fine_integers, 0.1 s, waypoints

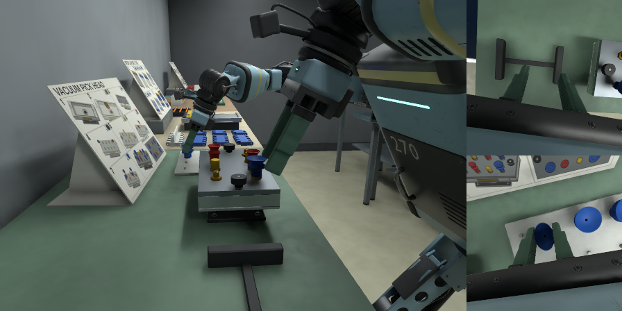R 607 -360 64, 42 -1 -91, -3 -100 0, 25. L 459 211 196, 42 -5 -91, -11 -99 1, 46. Base. Camera 541 596 309, -8 -96 -28, -100 8 0
60713,-36007,6429,30632,-509,6695,2527,45878,21120,19619,30353,-1588,6726,4619,0,0,0

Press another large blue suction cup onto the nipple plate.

57957,-32781,9429,30587,-603,6694,1617,45861,21153,19579,30353,-1641,6706,4619,10,-29,1
